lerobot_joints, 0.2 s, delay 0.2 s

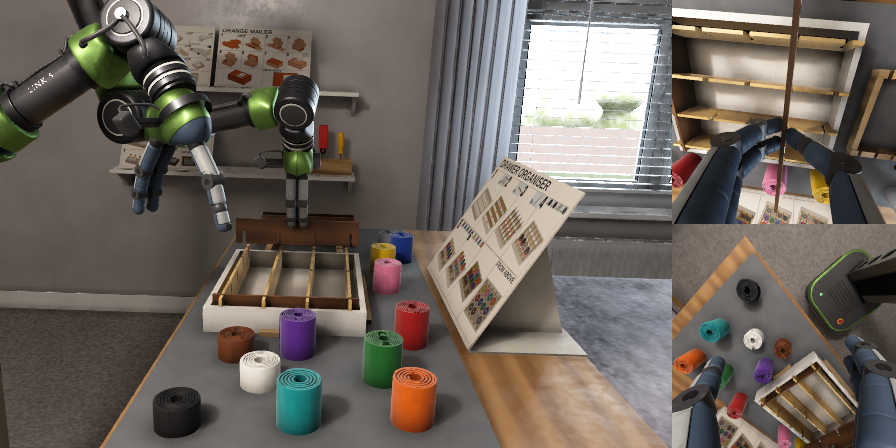R joints -3 -10 134 -24 -91 -149, 416 -246 243, 0 0 -100, -82 58 0, 126, tips 0 -75 146, 12 74 147, -12 74 147. L joints -17 16 88 -36 -110 -83, 545 131 144, 1 -8 -100, 0 100 -8, 0, tips 0 8 144, 12 -8 146, -12 -8 146. Torso joints 738. Base. Camera 607 -985 415, 1 97 -24, 100 0 4
{"right_j1.pos": -3.3, "right_j2.pos": -9.9, "right_j3.pos": 134.4, "right_j4.pos": -23.6, "right_j5.pos": -91.0, "right_j6.pos": -149.3, "right_grip.pos": 100, "right_thumb_x.pos": 0.0, "right_thumb_y.pos": -74.9, "right_thumb_z.pos": 145.6, "right_index_x.pos": 11.5, "right_index_y.pos": 73.7, "right_index_z.pos": 146.7, "right_middle_x.pos": -11.5, "right_middle_y.pos": 73.7, "right_middle_z.pos": 146.7, "left_j1.pos": -17.1, "left_j2.pos": 16.0, "left_j3.pos": 87.6, "left_j4.pos": -36.3, "left_j5.pos": -110.2, "left_j6.pos": -83.4, "left_grip.pos": 0, "left_thumb_x.pos": 0.0, "left_thumb_y.pos": 8.2, "left_thumb_z.pos": 144.3, "left_index_x.pos": 11.5, "left_index_y.pos": -7.9, "left_index_z.pos": 146.0, "left_middle_x.pos": -11.5, "left_middle_y.pos": -7.9, "left_middle_z.pos": 146.1, "t1.pos": 737.7, "forward.pos": 0.0, "left.pos": 0.0, "turn_left.pos": 0.0}

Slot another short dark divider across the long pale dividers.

{"right_j1.pos": -3.2, "right_j2.pos": -9.9, "right_j3.pos": 134.5, "right_j4.pos": -23.5, "right_j5.pos": -91.0, "right_j6.pos": -149.3, "right_grip.pos": 100, "right_thumb_x.pos": 0.0, "right_thumb_y.pos": -74.8, "right_thumb_z.pos": 145.6, "right_index_x.pos": 11.5, "right_index_y.pos": 73.6, "right_index_z.pos": 146.8, "right_middle_x.pos": -11.5, "right_middle_y.pos": 73.6, "right_middle_z.pos": 146.8, "left_j1.pos": -26.9, "left_j2.pos": 20.6, "left_j3.pos": 80.3, "left_j4.pos": -32.9, "left_j5.pos": -113.0, "left_j6.pos": -72.6, "left_grip.pos": 0, "left_thumb_x.pos": 0.0, "left_thumb_y.pos": -10.9, "left_thumb_z.pos": 134.3, "left_index_x.pos": 11.5, "left_index_y.pos": 8.0, "left_index_z.pos": 138.1, "left_middle_x.pos": -11.5, "left_middle_y.pos": 7.6, "left_middle_z.pos": 138.7, "t1.pos": 737.7, "forward.pos": 0.1, "left.pos": 0.0, "turn_left.pos": 0.0}
